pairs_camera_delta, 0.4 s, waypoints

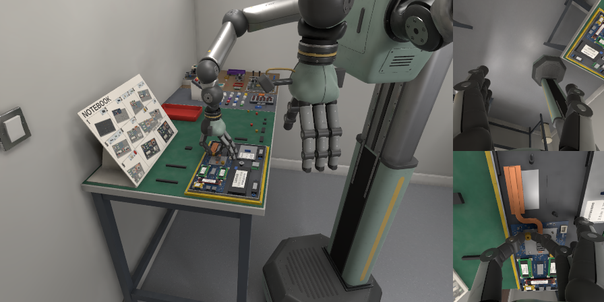R -49 5 1105, 0 85 52, 98 10 -16, 7, tips 0 -14 145, 23 82 143, 0 11 146, -23 82 143. L 143 -20 535, 0 86 52, -17 -51 84, 126, tips 0 76 145, 23 -74 147, 0 -74 147, -23 -74 147. Base. Camera 620, 0 -85 -52

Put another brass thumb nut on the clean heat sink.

R: position x=+0 y=+1 z=+1 grip=+9 thumb thumb_x=+0 thumb_y=-5 thumb_z=+0 index index_x=+0 index_y=+6 index_z=-3 middle middle_x=+0 middle_y=+5 middle_z=+0 ring ring_x=+0 ring_y=+6 ring_z=-3 | L: position x=+0 y=+0 z=+0 rotation rx=+0.2 ry=+0.4 rz=+0.2 | base forward=+1 left=+0 turn_left=+0.0
